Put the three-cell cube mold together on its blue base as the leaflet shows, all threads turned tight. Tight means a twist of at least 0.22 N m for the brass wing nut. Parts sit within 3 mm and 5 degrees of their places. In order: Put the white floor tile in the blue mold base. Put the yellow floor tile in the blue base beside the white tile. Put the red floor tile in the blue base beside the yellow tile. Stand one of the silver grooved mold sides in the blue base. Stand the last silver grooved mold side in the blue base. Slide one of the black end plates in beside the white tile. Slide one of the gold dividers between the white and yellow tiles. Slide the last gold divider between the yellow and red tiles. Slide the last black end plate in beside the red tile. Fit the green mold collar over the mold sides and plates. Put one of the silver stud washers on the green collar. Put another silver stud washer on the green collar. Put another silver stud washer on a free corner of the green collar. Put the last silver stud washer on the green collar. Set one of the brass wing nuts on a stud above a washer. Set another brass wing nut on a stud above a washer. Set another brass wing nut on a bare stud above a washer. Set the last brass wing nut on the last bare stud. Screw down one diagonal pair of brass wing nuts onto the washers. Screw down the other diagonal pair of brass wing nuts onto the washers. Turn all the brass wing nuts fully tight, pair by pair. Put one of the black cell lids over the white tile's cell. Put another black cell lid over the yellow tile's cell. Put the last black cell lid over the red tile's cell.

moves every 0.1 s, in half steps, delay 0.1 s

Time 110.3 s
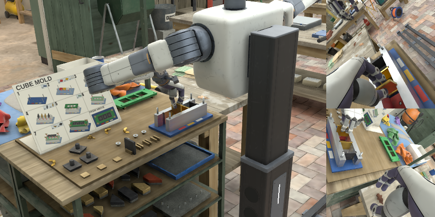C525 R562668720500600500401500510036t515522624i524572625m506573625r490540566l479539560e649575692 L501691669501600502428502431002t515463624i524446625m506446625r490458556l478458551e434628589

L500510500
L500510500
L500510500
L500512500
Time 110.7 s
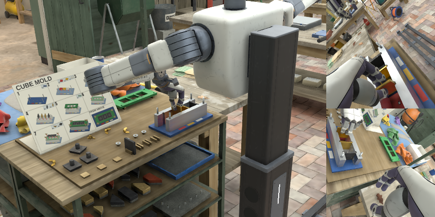C525 R562668720500600500401500510036t515521624i524572625m506573625r490540566l479539560e649575692 L501693670501600502428502431002t515463624i524446625m506446625r490458556l478458551e434629589

L500512500
L500512500
L500512500
L500510500
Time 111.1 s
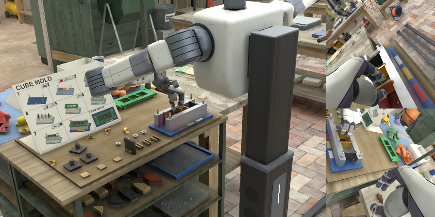C525 R562668720500600500401500510036t515522624i524572625m506573625r490540566l479539560e649575692 L501696670501600502428502431002t515463624i524446625m506446625r490458556l478458551e435630589

L502510500
L500510500
L500512498
L500510498
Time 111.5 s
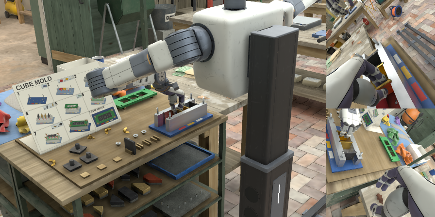C525 R562668720500600500401500510036t515521624i524572625m506573625r490540566l479539560e649575692 L501698670501600502428502431002t515463624i524446625m506446625r490458556l478458551e435632589

L500506500
L500502500
L500500500
hold
